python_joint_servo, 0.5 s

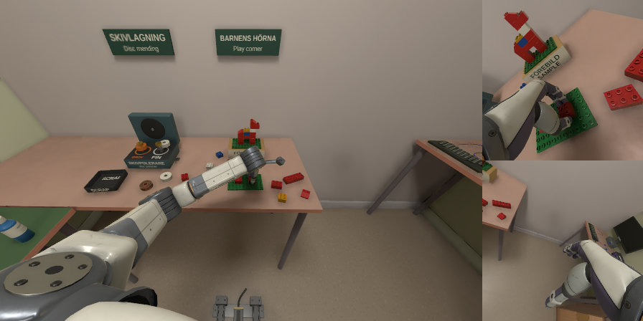R joints 86 90 -46 125 -89 92 -144, 399 -381 323, 0 0 -100, 100 0 0, 96, tips 15 -12 123, 21 106 124, 4 106 125, -13 107 122, -28 104 102. L joints 47 29 -48 95 18 -94 66, 627 194 27, 1 0 -100, -90 -44 -1, 26, tips 15 -26 124, 24 -67 125, 6 -67 125, -10 -43 56, -22 -42 51. Torso joints 612. Base. Head 23 39. Camera 126 33 555, 71 31 -63, 40 -92 0
right.servo_j([1.498, 1.568, -0.810, 2.189, -1.547, 1.607, -2.521])
right.gripper.move(0.096)
right.move_thumb(0.015, -0.012, 0.123)
right.move_index(0.021, 0.106, 0.124)
right.move_middle(0.004, 0.106, 0.125)
right.move_ring(-0.013, 0.107, 0.122)
right.move_little(-0.028, 0.104, 0.102)
left.servo_j([0.819, 0.502, -0.831, 1.667, 0.312, -1.636, 1.146])
left.gripper.move(0.026)
left.move_thumb(0.015, -0.026, 0.124)
left.move_index(0.024, -0.067, 0.125)
left.move_middle(0.006, -0.067, 0.125)
left.move_ring(-0.010, -0.043, 0.056)
left.move_little(-0.022, -0.042, 0.051)
torso.move(0.612)
base.move(0.000, 0.000, 0.000)
head.move(0.407, 0.682)

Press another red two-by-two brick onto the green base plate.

right.servo_j([1.499, 1.565, -0.809, 2.187, -1.548, 1.609, -2.521])
left.servo_j([0.822, 0.501, -0.829, 1.670, 0.316, -1.646, 1.141])
left.gripper.move(0.035)
left.move_thumb(0.015, -0.021, 0.124)
left.move_index(0.024, -0.071, 0.125)
left.move_middle(0.006, -0.072, 0.125)
left.move_ring(-0.010, -0.042, 0.057)
left.move_little(-0.022, -0.041, 0.052)
